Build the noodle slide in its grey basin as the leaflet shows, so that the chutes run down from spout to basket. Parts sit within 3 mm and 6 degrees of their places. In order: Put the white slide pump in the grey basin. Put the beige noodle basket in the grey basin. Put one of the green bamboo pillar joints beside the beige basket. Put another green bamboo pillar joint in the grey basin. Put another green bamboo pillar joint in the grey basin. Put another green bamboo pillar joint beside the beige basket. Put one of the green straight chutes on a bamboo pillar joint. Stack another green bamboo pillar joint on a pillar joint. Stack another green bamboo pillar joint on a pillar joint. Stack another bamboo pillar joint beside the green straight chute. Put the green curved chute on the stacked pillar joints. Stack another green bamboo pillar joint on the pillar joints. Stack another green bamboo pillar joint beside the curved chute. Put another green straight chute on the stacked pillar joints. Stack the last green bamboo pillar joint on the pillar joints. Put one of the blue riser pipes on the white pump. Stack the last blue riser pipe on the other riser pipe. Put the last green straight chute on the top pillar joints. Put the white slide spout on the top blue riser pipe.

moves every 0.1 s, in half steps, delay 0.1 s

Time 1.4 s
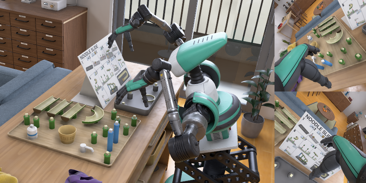C528 R497672683500600500402500521096t515488623i521606624m504606625r487607622l472604602e569664737 L517692582500600499598500479096t515512623i521394624m504394625r487393622l472396602e565697515

hold
E490502
E465508
E432517
E402524
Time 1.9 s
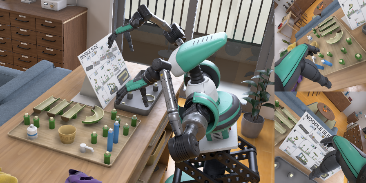C528 R497672683500600500402500521096t515488623i521606624m504606625r487607622l472604602e569664737 L517692582500600499598500479096t515512623i521394624m504394625r487393622l472396602e565697515

E388527
E393526
E417520
hold
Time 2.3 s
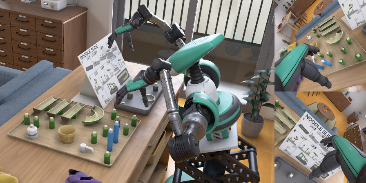C528 R497672683500600500402500521096t515488623i521606624m504606625r487607622l472604602e569664737 L517692582500600499598500479096t515512623i521394624m504394625r487393622l472396602e565697515

hold
hold
hold
hold
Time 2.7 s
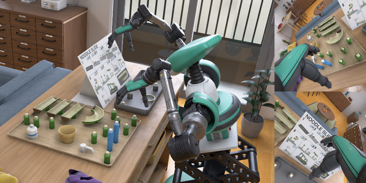C528 R497672683500600500402500521096t515488623i521606624m504606625r487607622l472604602e569664737 L517692582500600499598500479096t515512623i521394624m504394625r487393622l472396602e565697515

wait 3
Ri501500500r500495501
Rm501500500r500472499l501485506
Ri502500500m502500500r501440477l505454502
Rm502500500r502441452l507437478
Rr505466447l506453454
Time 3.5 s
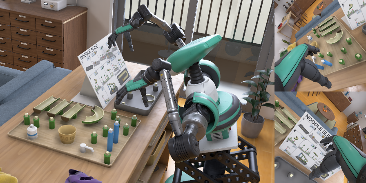C528 R497672683500600500402500521096t515488623i522605624m505606625r485574619l473585609e569664737 L517692582500600499598500479096t515512623i521394624m504394625r487393622l472396602e565697515

Rr503492468l504481457
Rr500500492l500499478
Rr500500498l501500496
Rr499501498l501501498
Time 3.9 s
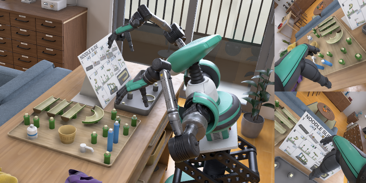C528 R497672683500600500402500521096t515488623i523606624m506606625r490540569l478538562e569664737 L517692582500600499598500479096t515512623i521394624m504394625r487393622l472396602e565697515

R500500497497500500500
R498500490493500502500l500500498
R496502483489500504500r500500499l500500499
R492504475483500504500e503500503
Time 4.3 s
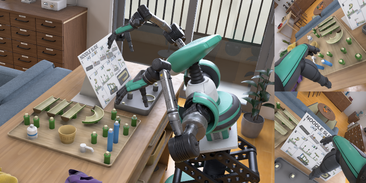C528 R497672681499600496402500521096t515488623i523606624m506606625r490541566l479539560e569665737 L516692582500600499598500479096t515512623i521394624m504394625r487393622l472396602e565697515

R490504468478500505500e505500504
R491502461472500505500e503502505
R490502453465500504500e502506507
R490500447461500503500e502506507
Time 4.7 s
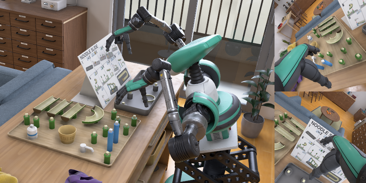C528 R495673672497597476402502520096t515488623i523606624m506606625r490540566l479539560e570665738 L516692582500600499598500479096t515512623i521394624m504394625r487393622l472396602e565697515

R489496441453502502500e502506507
R492488435446504502500e505506510
R497484432439504498500e504508511
R499476431434504494500e504510511
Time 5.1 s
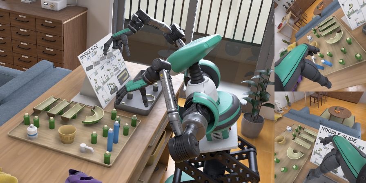C528 R494670657497581441403511520096t515488623i523606624m506606625r490540566l479539560e570666739 L516692582500600499598500479096t515512623i521394624m504394625r487393622l472396602e565697515

R499468433428506489500e504510511
R501460438421508485500e505512512
R501448446416510481500e507510514
R499438457411512475500e505512512
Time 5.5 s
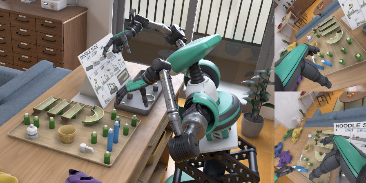C528 R494662643499545411406529515096t515488623i523606624m506606625r490540566l479539560e571667741 L516692582500600499598500479096t515512623i521394624m504394625r487393622l472396602e565697515

R497430469408512469500e505512512
R492430488403510465500e506516515
R485426506399510462500e508512515
R478428529396510456500e507512514
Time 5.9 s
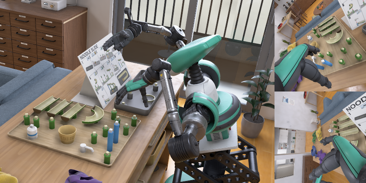C528 R492643638492471405420559489096t515488623i523606624m506606625r490540566l479539560e572670744 L516692582500600499598500479096t515512623i521394624m504394625r487393622l472396602e565697515

R471434549394510455500
R466446568393510454500
R464458582388508452500
R469468589385506453500e508508509
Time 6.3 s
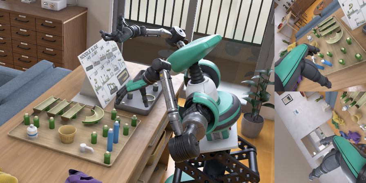C528 R483628653465420452441559445096t515488623i523606624m506606625r490540566l479539560e574673747 L516692582500600499598500479096t515512623i521394624m504394625r487393622l472396602e565697515

R478470591383504453500e509500505
R486468591383500453500e509494502
R494466584386496456500e507490498
R499470575393494459500
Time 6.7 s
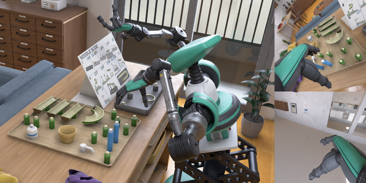C528 R478623672437424513455523414096t515488623i523606624m506606625r490540566l479539560e575672748 L516692582500600499598500479096t515512623i521394624m504394625r487393622l472396602e565697515

R501482567399492459500
R505494556403492460500 L500498500
R512508544407492458500
R517520530413490458500
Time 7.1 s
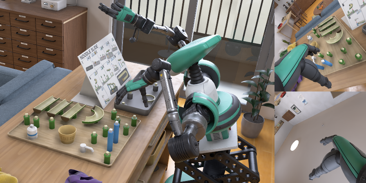C528 R478623689416481551457466416096t515488623i523606624m506606625r490540566l479539560e576671747 L516692582500600499598500479096t515512623i521394624m504394625r487393622l472396602e564697516

R523526517416492457500e507490498
R530530505421492457500
R539532491427492456500
R540538484432492453500
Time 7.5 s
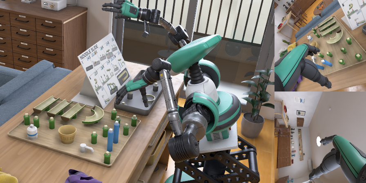C528 R484632690416538540445440442096t515488623i523606624m506606625r490540566l479539560e577670747 L517692582500600499598500479096t515512623i521394624m504394625r487393622l472396602e565697515

R538542477435496450500
R528550474437504444500
R505562475441516440500
R481568479451524440500
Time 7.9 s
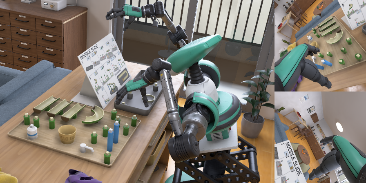C528 R491645684443581515420448471096t515488623i523606624m506606625r490540566l479539560e574668744 L517692582500600499598500479096t515512623i521394624m504394625r487393622l472396602e565697516

R469568484464530446500
R469564487475530455500
R476556488481528463500e457500458
R483548489486526467500e460504461
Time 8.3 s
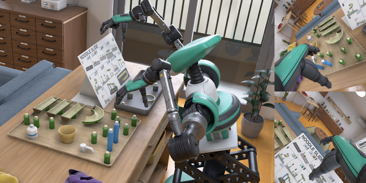C528 R486659681477597505403477499096t515488623i523606624m506606625r490540566l479539560e564667734 L516692582500600499598500479096t515512623i521394624m504394625r487393622l472396602e564697516

R489542488489524470500
R492536488491520477500
R495530490494516482500
R497520495496512486500
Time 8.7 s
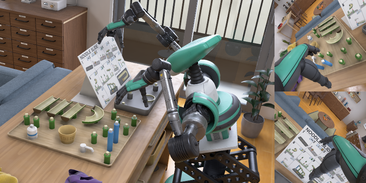C528 R485667678496600501401496515096t515488623i523606624m506606625r490540566l479539560e559667728 L516692582500600499598500479096t515512623i521394624m504394625r487393622l472396602e565697515

R498512496498508490500
hold
hold
hold
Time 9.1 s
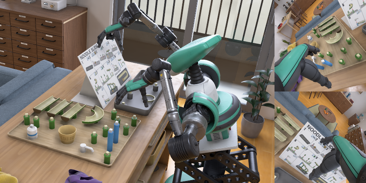C528 R485669677500600500402500518096t515488623i523606624m506606625r490540566l479539560e558667726 L516692582500600499598500479096t515512623i521394624m504394625r487393622l472396602e565697515

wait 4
B500501500
B501506499
B502515498
B503524496
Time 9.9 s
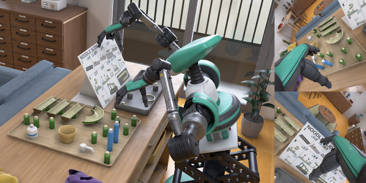C528 R485669677500600500402500519096t515488623i523606624m506606625r490540566l479539560e557667725 L516691581500600499598500479096t515512623i521394624m504394625r487393622l472396602e564697515

B504533495
B505541494
B506548493
B506554492
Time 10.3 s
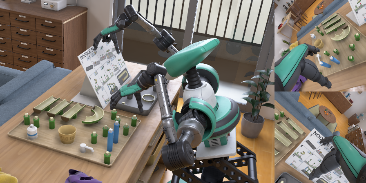C528 R479669662500600500402500520096t515488623i523606624m506606625r490540566l479539560e553667709 L509692566500600499597500477096t515512623i521394624m504394625r487393622l472396602e556697498

B507559491
B508564490
B509568490
B509570490
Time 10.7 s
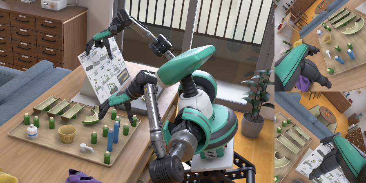C528 R472669644500600500403500523096t515488623i523606624m506606625r490540566l479539560e548667692 L500692547500600499597500475096t515512623i521394624m504394625r487393622l472396602e546697481

B509570490
R502498501500502500500 B509570489
B508569489
B508566490
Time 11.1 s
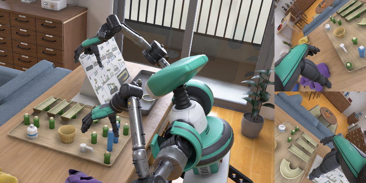C528 R461669617500600500404500527096t515488623i523606624m506606625r490540566l479539560e538667659 L485692519500600499596500471096t515512623i521394624m504394625r487393622l472396602e528697449

B508563491
B507558492
B506552492
B506545493
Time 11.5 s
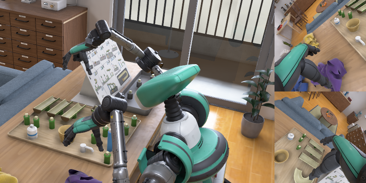C528 R452669597500600500404500529096t515488623i523606624m506606625r490540566l479539560e530667638 L474692499500600500595500469096t515512623i521394624m504394625r487393622l472396602e515697428

B505537494
B503529496
B502521497
B501512498
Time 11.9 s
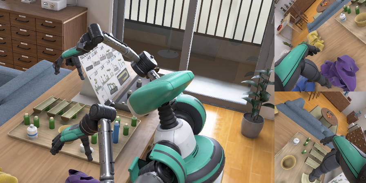C528 R448669587500600500405500531096t515488623i523606624m506606625r490540566l479539560e526667627 L468692488500600500595500467096t515512623i521394624m504394625r487393622l472396602e508697417

hold
hold
hold
hold
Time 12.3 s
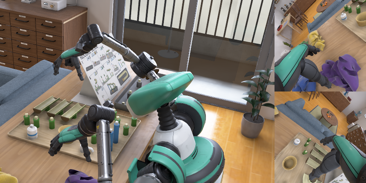C528 R448669587500600500405500531096t515488623i523606624m506606625r490540566l479539560e526667626 L468692488500600499594500467096t515512623i521394624m504394625r487393622l472396602e507697416

hold
R486518496t500505501i500492501m500495500
R469540492t500510501i500486501m500489500
R453562488500498500500t500511501i501486501m500488500
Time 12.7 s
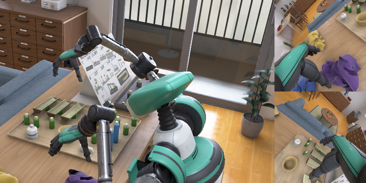C528 R445673586500600500405500531091t515493624i523597626m506601625r490540566l479539560e524669625 L468692488500600499594500467096t515512623i521394624m504394625r487393622l472396602e507697416

R443572484500496500500t500512500i501495500m500488500
R440576482t500505500i500496500m500495500
R440578482500498500500t500505500m500495500e472528484
R439578484t500510501i499494500m500495500r500500499l500500499
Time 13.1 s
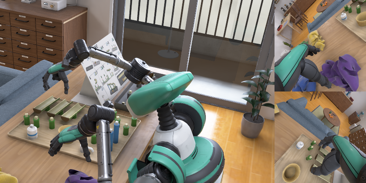C528 R434687582501600500404501529073t515503624i524590626m506591625r490540566l479539560e519674624 L467692488500600499594500467096t515512623i521394624m504394625r487393622l472396602e507697416

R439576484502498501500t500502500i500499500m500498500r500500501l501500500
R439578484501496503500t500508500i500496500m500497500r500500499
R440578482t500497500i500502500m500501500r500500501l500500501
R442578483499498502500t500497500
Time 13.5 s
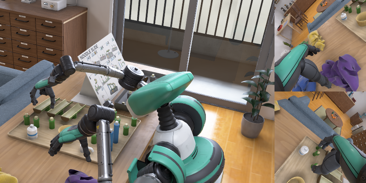C528 R421703578500600500404500527062t515509625i523586626m506587625r490540566l479539559e513681618 L467692488500600499594500467096t515512623i521394624m504394625r487393622l472396602e507697416

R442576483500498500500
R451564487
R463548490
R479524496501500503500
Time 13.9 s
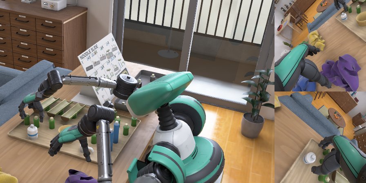C528 R409719575501600500403501526068t515505625i523588626m506588625r490540566l478539560e506690609 L467692488500600499594500467096t515512623i521394624m504394625r487393622l472396602e507697416

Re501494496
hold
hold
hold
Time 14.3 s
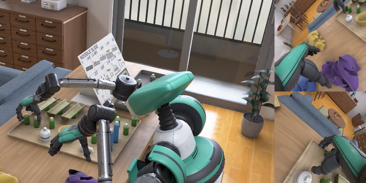C528 R408720574500600500403500526068t515505625i523588626m506588625r490540566l478539560e506689608 L468692488500600499594500467096t515512623i521394624m504394625r487393622l472396602e507697416

hold
R519498496500506500500
R537496491500512500500
R554494487500520500500
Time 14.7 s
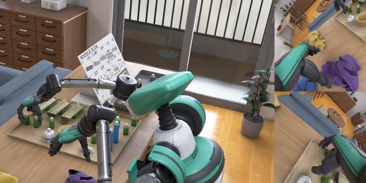C528 R411720574500600500405500530068t515505625i523588626m506588625r490540566l478539560e507689611 L467692488500600499594500467096t515512623i521394624m504394625r487393622l472396602e507697416

R562494486500524500500
R558496485500520500500
R544496488500516500500
R523496494
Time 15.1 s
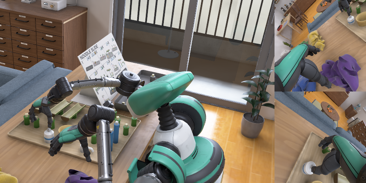C528 R423720571499600500410499544068t515505625i523588626m506588625r490540566l478539560e510687617 L467692488500600499594500467096t515512623i521394624m504394625r487393622l472396602e507697416

R508498498499502497500
hold
hold
R507500497500510500500
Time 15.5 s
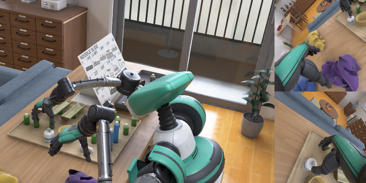C528 R424719571500600500410500544068t515505625i523588626m506588625r490540566l478539560e510687617 L467692488500600499594500467096t515512623i521394624m504394625r487393622l472396602e507697416

R512498496500518500500
R518498495500524500500
R519500496500528500500
R518500495500526500500e497488486
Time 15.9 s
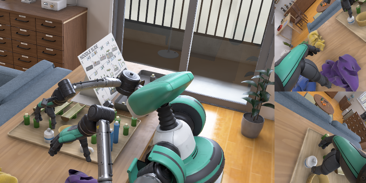C528 R427720571500600500419500559068t515505625i523588626m506588625r490540566l478539560e509686615 L467692488500600499594500467096t515512623i521394624m504394625r487393622l472396602e507697416

R513500494501520498500
R508498498501512498500
R503498499
hold
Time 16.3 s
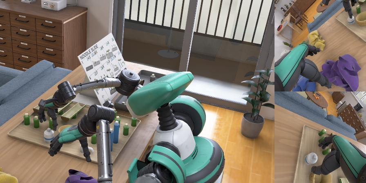C528 R429719570500600501426500567068t515505625i523588626m506588625r490540566l478539560e509685613 L467692488500600499594500467096t515512623i521394624m504394625r487393622l472396602e507697416

hold
R500514500500498500500t500504500i500496500m500495500
R500530500500496500500
R501546503i500496500m500495500
R502550501500498500500t500504500i500496500m500495500
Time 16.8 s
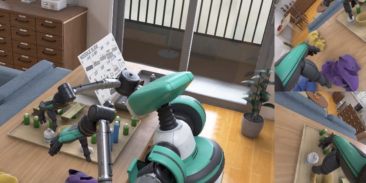C528 R429724570500600501424500565061t515508625i523585626m506584625r490540566l478539560e509687614 L467692488500600499594500467096t515512623i521394624m504394625r487393622l472396602e507697416

R500546500i500496500m500495500
R500534500t500504500i500496500m500495500
R502518501t500504500i501495500m500495500
Rt500504500i501495500m500495500
